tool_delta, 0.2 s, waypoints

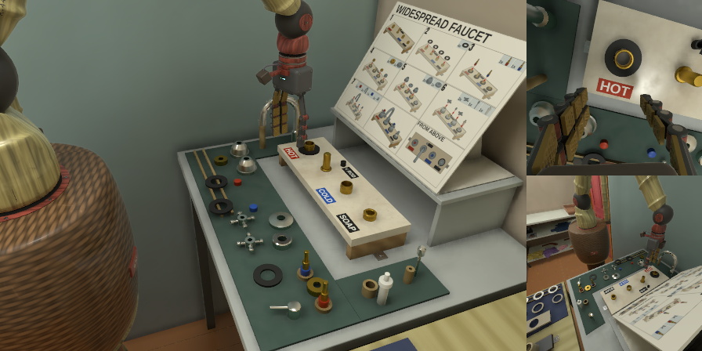R 64 487 932, 0 100 0, 60 0 -80, 70. Camera 599, 0 55 84, 100 1 0

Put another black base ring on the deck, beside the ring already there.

R478494505500500482500
